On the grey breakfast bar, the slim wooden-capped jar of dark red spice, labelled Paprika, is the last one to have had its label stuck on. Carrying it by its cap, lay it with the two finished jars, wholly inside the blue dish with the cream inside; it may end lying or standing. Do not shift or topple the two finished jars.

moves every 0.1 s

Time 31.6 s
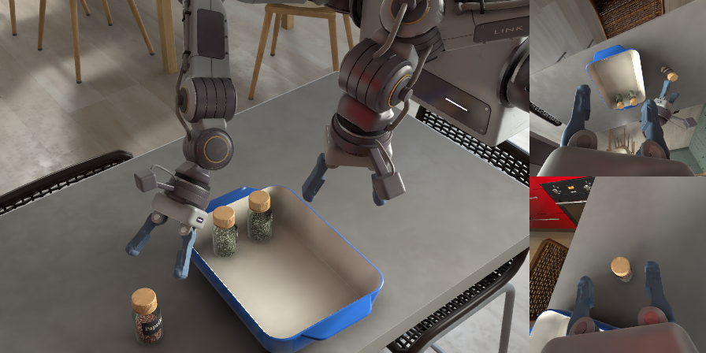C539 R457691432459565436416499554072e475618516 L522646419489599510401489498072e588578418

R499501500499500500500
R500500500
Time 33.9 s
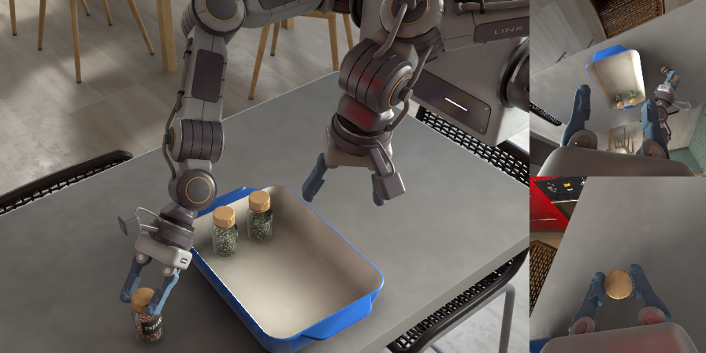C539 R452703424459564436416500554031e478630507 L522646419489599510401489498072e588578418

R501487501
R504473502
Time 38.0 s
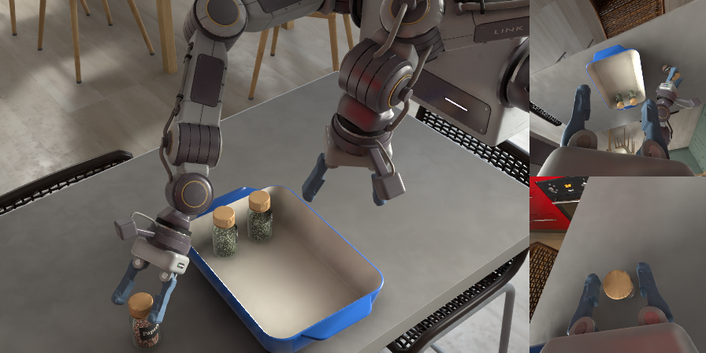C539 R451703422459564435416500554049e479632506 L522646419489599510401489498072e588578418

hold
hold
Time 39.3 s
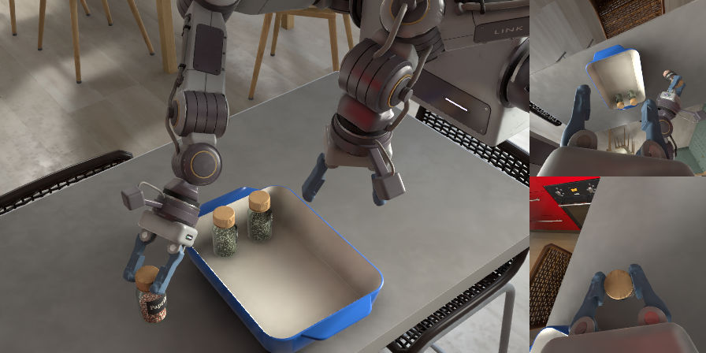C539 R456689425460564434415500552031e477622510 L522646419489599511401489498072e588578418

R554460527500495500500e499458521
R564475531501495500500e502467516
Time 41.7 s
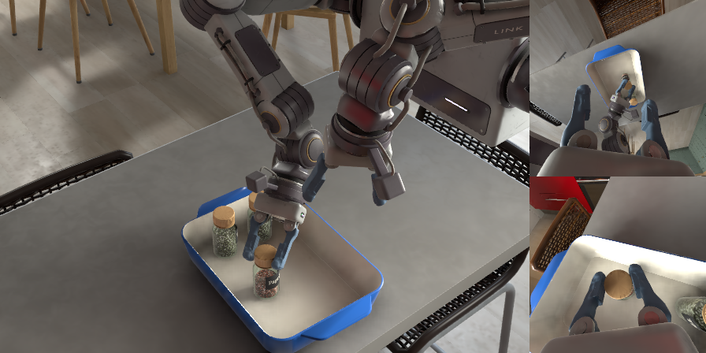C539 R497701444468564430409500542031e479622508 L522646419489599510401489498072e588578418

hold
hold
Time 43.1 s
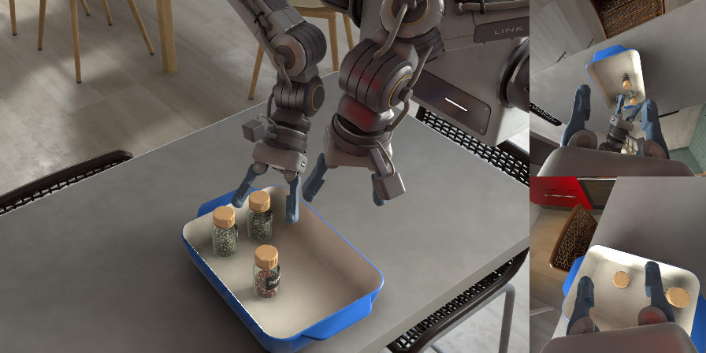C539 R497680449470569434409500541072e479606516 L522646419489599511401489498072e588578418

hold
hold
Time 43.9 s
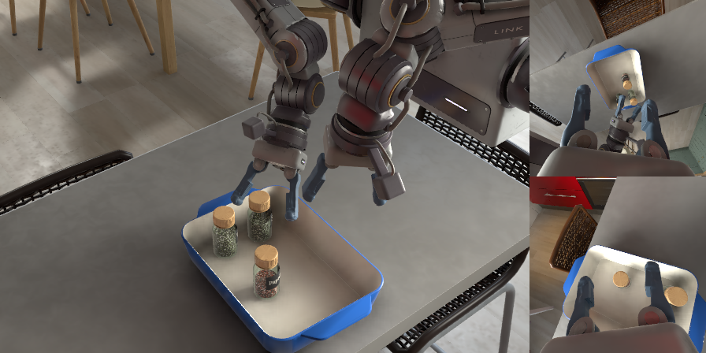C539 R497680449470569435409500541072e480605516 L522646419489599510401489498072e588578418

done
